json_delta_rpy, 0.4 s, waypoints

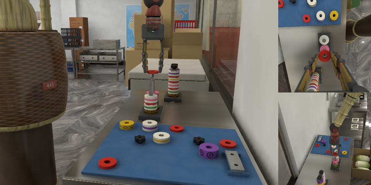R 428 358 200, 0 0 -100, -93 -37 0, 47. Base. Camera 935 -570 361, -51 82 -25, 85 53 0

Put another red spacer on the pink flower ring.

{"arm": {"position": {"x": 0.3, "y": 0.2, "z": -33.0}, "rotation": {"roll": 0.1, "pitch": -0.1, "yaw": 0.0}, "grip": 0.29}, "base": {"forward": 0.0, "left": -0.1, "turn_left": 0.0}}
